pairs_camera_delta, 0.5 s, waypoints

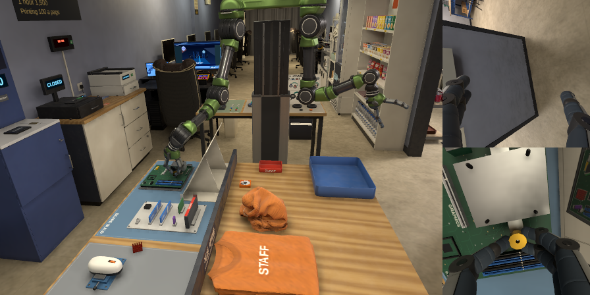R -255 136 1623, 6 92 39, 96 5 -27, 12, tips 0 -15 143, 12 15 146, -12 13 145. L 891 -163 1537, 68 71 -18, -47 61 64, 126, tips 0 75 145, 12 -74 147, -12 -74 147. Base. Camera 1624, -5 -92 -39

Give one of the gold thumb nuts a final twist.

R: position x=+0 y=-2 z=+1 rotation rx=+1.3 ry=+14.7 rz=+6.7 grip=-12 thumb thumb_x=+0 thumb_y=+35 thumb_z=-22 index index_x=+0 index_y=-32 index_z=-16 middle middle_x=+0 middle_y=-28 middle_z=-15 | L: position x=+0 y=+0 z=+0 | base forward=+0 left=+0 turn_left=+0.0
